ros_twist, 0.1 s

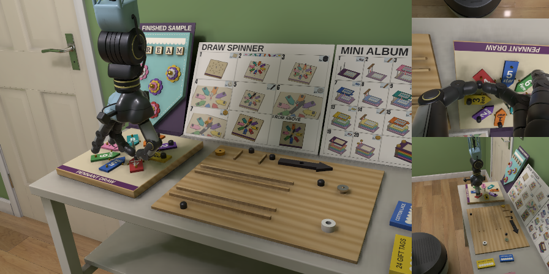R 622 -65 66, 2 7 -100, 19 98 7, 8, tips 0 -18 158, 30 112 167, 0 13 160, -30 111 168. Camera -135 -589 495, 84 36 -40, 36 -93 -8

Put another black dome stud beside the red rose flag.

twist: {linear: {x: 0.004, y: 0.015, z: -0.030}, angular: {x: 0.00, y: 0.00, z: 0.00}}
gripper: {position: 0.000}
thumb: {thumb_x: 0.000, thumb_y: 0.000, thumb_z: 0.000}
index: {index_x: 0.000, index_y: 0.000, index_z: 0.000}
middle: {middle_x: 0.000, middle_y: 0.000, middle_z: 0.000}
ring: {ring_x: 0.000, ring_y: 0.000, ring_z: 0.000}
